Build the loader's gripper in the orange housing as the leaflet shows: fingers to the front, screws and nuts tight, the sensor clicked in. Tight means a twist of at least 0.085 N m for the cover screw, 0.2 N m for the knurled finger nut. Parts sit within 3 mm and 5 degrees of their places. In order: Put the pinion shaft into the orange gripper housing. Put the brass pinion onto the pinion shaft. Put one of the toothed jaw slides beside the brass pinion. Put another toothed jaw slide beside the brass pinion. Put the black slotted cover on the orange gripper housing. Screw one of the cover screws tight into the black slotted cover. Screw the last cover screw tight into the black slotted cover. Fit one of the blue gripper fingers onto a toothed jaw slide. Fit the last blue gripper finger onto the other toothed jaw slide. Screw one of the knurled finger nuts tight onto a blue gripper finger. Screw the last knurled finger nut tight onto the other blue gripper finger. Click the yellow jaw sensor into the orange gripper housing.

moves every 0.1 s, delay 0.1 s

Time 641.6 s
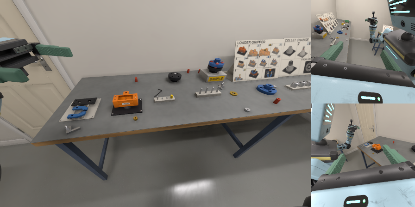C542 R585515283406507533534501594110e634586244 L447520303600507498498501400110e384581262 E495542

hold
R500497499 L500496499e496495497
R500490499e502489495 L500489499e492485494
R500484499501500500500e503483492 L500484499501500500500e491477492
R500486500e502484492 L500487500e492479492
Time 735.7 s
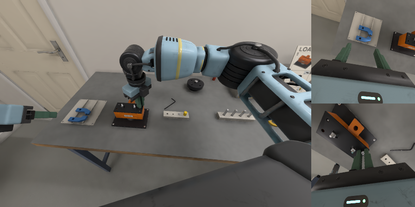C548 R484592333501600501571498570009e559534315 L401576306501581559600500499066e360533208 E486547

R499501500500553500500
R499501500500553500500
R499501500500554500500
R499501500500554500500
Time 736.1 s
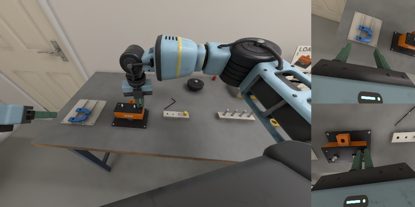C548 R484592333501600501599499489009e558532315 L401576306501581559600500499066e360533208 E486547

R499501500500553500500
R499501500499553500500e499494499
R500501500499553500500
R500501500500550500500
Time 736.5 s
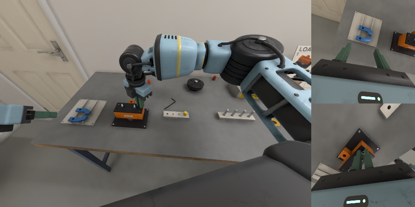C548 R484591333501600501562500421009e558530314 L401576305501581559600500499066e360533208 E486547

R500501500500532500500
hold
hold
hold
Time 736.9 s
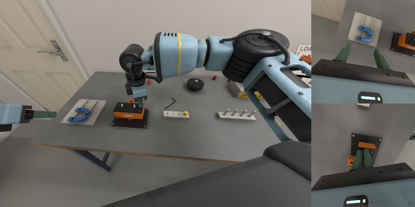C548 R484591333501600501528501404008e558529314 L401575305501581559600500499066e360533208 E486547

R500501500500500499510
R500501500500500499505
hold
hold
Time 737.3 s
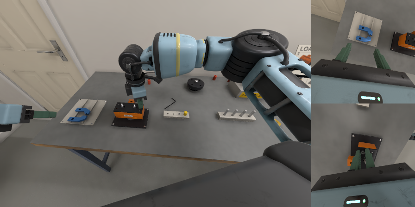C548 R484592333502600501528501404013e558529314 L401575305501581559600500499066e360533208 E486547

R500500500500488501500
R500500500500467501500
R500500500500452500500
R500500501500447500500
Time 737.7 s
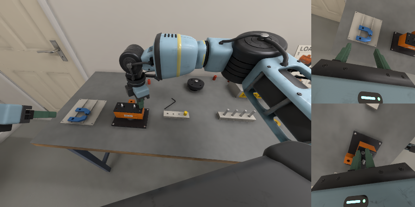C548 R484592333501600501564500423013e558530314 L401575305501581559600500499066e360533208 E486547

R500500500500446500500
R500500500500446500500e500501500
R500500500500446500500
R500500500500447500500
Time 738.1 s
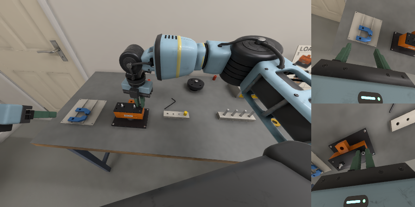C548 R484592333501600501598499482013e558532315 L401576305501581559600500499066e360533208 E486547

R500501500500447500500
R500500500500446500500
R500499500500446500500
R500500500500447501500
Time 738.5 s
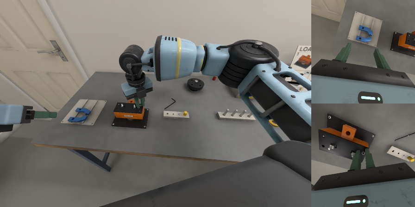C548 R484592333502600501582498557013e558534315 L401576305501581559600500499066e360533208 E486547

R500500500500447501500
R500500500500447500500e501501500
R500500500501458500500
R500500500500479500500
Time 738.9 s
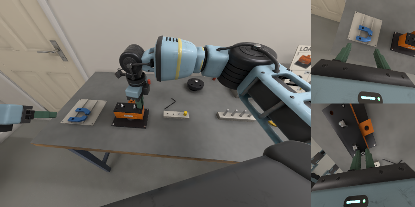C548 R484592333501600501513498599013e559535315 L401576305501581559600500499066e360533208 E486547

hold
R500500500500500500500
hold
R500500500500489500500
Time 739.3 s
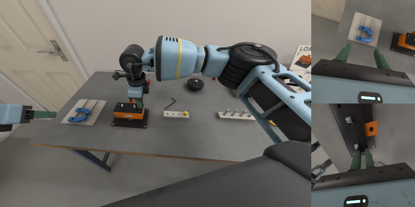C548 R484592333501600501508499600013e559535315 L401576305501581559600500499066e360533208 E486547

R500500500500467500500
R500500500500452500500
R500500500500447500500
R500500500500447500500
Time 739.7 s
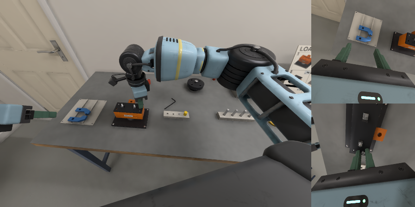C548 R484592333501600501459499591013e559536315 L401576305501581559600500499066e360533208 E486547

R500500500500447500500e500500500
R500500500500446500500
R500500500500446500500
R500501500500447500500
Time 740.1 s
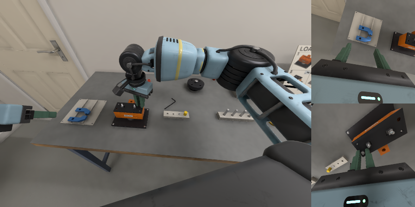C548 R484592333501600501403501525013e559537315 L401576305501581559600500499066e360533208 E486547

R500500500500447500500
R500500500500446500500
R500500500500446500500e500500500
R500500500500447500500
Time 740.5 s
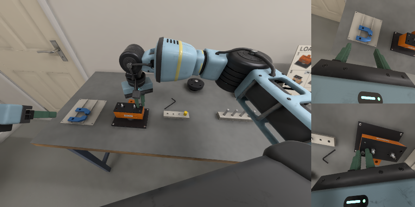C548 R484592333501600501414502449013e559538316 L401576305501581559600500499066e360533208 E486547

R500499500500447500500
R500500500500458500500
R500501500500479500500
hold
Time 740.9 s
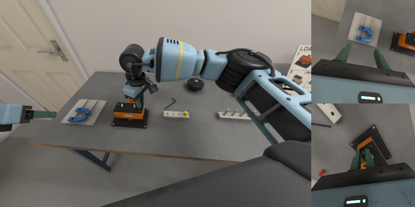C548 R484592333501600501455502411013e559539316 L401575305501581559600500499066e360533208 E486547

R500500500
hold
R500500500500500500486
hold
hold
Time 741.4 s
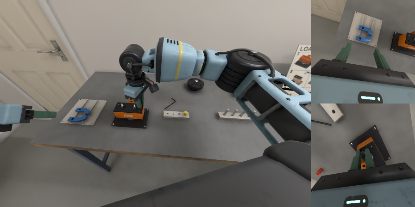C548 R484592333501600501456502410009e559539316 L401575305501581559600500499066e360533208 E486547

hold
R500500500500512500500
R500500500500533500500
R500500500500548500500
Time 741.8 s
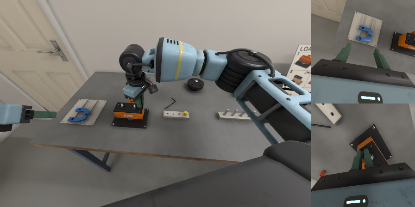C548 R484592333501600501437502422009e559539316 L401576305501581559600500499066e360533208 E486547

R500500500500553500500e500496500
R500500500500553500500
R500500500500553500500
R500500500500554500500
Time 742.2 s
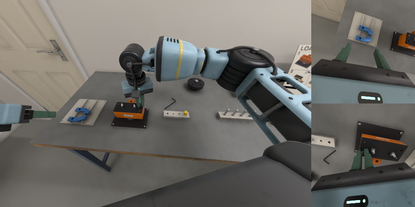C548 R485591333501600501401501489009e559537315 L401575305501581559600500499066e360533208 E486547

R500500500500554500500
R500500500500553500500
R500500500500553500500e501494499
R499500500500554500500
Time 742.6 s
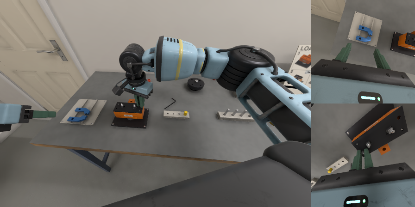C548 R485592333501600501422500563009e559537315 L401575305501581559600500499066e360533208 E486547

R499500500500554500500
R499500500500553500500
R499500500500553500500
R499500500500542500500
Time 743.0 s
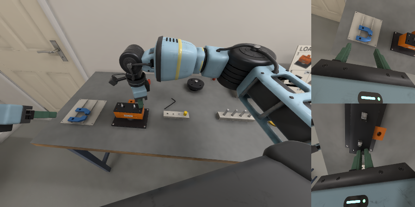C548 R485592333502600501480499598009e558536315 L401576305501581559600500499066e360533208 E486547

R499500500500521500500
hold
hold
R499500500500521501500
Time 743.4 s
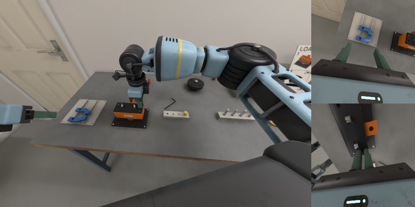C548 R485592333502600501509499600009e558536315 L401576305501581559600500499066e360533208 E486547

R499500500500543501500
R499500500500553500500
R499500500500554500500e500493499
R499500501500553500500
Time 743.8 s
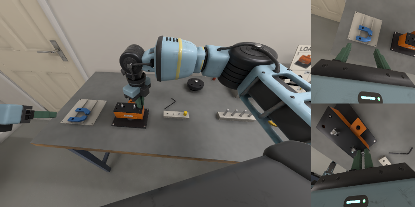C548 R484592333501600501571499570009e559534315 L401576305501581559600500499066e360533208 E486547

R499500501500553500500
R499500501500554500500
R499500501500554500500
R499500501500553500500
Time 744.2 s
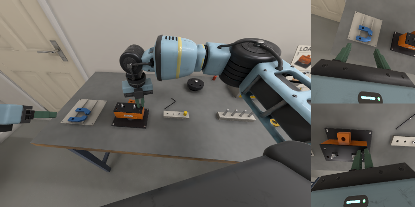C548 R484592333501600501600499498009e558533315 L401576305501581559600500499066e360533208 E486547

R499500501500553500500
R499500501500553500500
R500500501500554499500
R500500501500554499500e497493499
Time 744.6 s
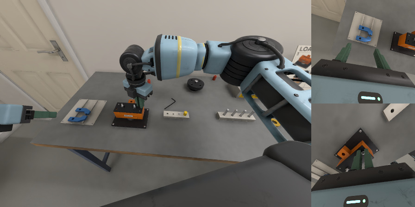C548 R484592333501600501569500428009e558532315 L401576305501581559600500499066e360533208 E486547

R500500501500550500500
R500500501500531500500
R500500501500512500500
hold
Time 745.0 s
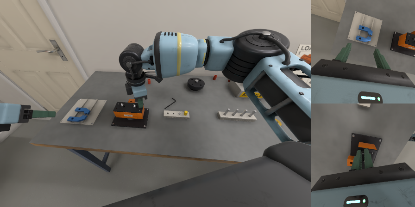C548 R484591333501600501528501404009e558529314 L401575305501581559600500499066e360533208 E486547

hold
R500500500500499500510
R500500500500499500505
hold
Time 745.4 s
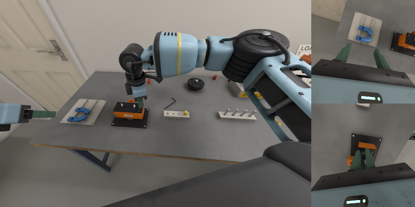C548 R484591333501600501528501404014e558529314 L401575305501581559600500499066e360533208 E486547

hold
R500500500500496500500
R500500500500478500500
R500500500500459500500
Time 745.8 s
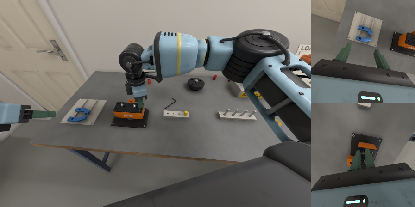C548 R484591333501600501541500409014e558529314 L401575305501581559600500499066e360533208 E486547

R500500500500449500500
R500500500501447500500e501501500
R500501500500446500500
R500500500500446500500
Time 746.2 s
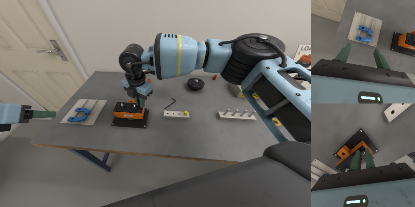C548 R484592333501600501593499463014e558531315 L401575305501581559600500499066e360533208 E486547

R500501500500447500500
R500499501500447501500
R500500500500446500500
R500500500500446500500
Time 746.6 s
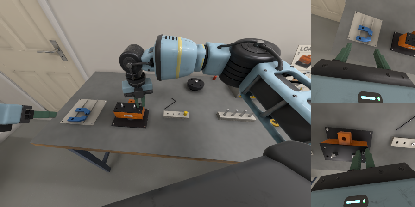C548 R484592333501600501595499531014e558533315 L401575305501581559600500499066e360533208 E486547

R500500500500446500500e500501500
R500500500500447500500
R500500500500447501500
R500501499500450500500
